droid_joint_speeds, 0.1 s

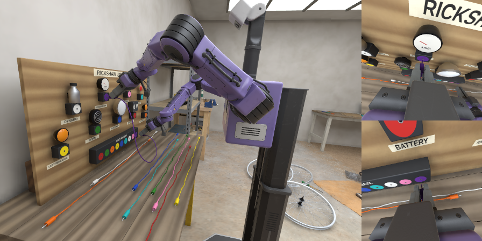R joints 109 36 39 105 14 52 -81, 627 -200 85, 77 -1 -64, -2 -100 -1, 12. L joints 130 28 60 98 56 67 -122, 642 90 352, 77 -1 -64, -2 -100 0, 12. Torso joints 780. Base. Camera 192 827 435, 17 -96 -22, -98 -19 6

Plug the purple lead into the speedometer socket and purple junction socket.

[-0.10, -0.12, 0.05, -0.30, 0.17, -0.18, -0.05, 1.00, -0.13, -0.10, 0.01, -0.30, 0.07, -0.10, -0.13, 0.99, 0.001, 0.000, 0.000, 0.00]
